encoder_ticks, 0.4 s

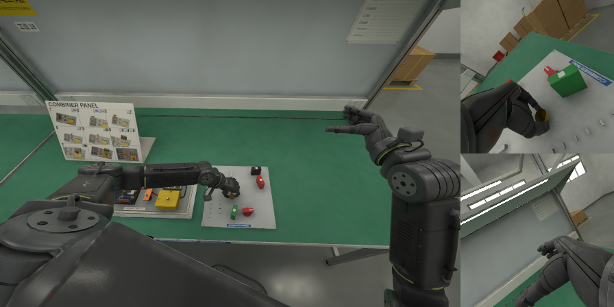R joints 23 24 -10 130 32 -60 85, 539 -108 1281, 42 87 -26, 91 -41 9, 81, tips 13 -10 103, 18 89 104, 3 90 105, -11 90 102, -24 88 86. L joints 34 50 -72 99 65 -35 -24, 420 139 873, 1 0 -100, -42 91 0, 12, tips 13 -22 105, 13 -57 106, 5 -37 62, -8 -34 55, -18 -33 50. Torso joints 882. Base. Camera 125 29 1547, 59 23 -77, 37 -93 0
2304,2323,1932,3527,2409,1362,3011,81,13,-10,103,18,89,104,3,90,105,-11,90,102,-24,88,86,2439,2612,1226,3178,2788,1649,1778,12,13,-22,105,13,-57,106,5,-37,62,-8,-34,55,-18,-33,50,882,0,0,2048

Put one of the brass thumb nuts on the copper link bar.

2304,2323,1933,3527,2409,1361,3011,81,13,-10,103,18,89,104,3,90,105,-11,90,102,-24,88,86,2443,2627,1234,3208,2776,1635,1802,0,13,-34,102,14,-46,102,5,-37,59,-8,-34,52,-17,-33,48,882,0,0,2048
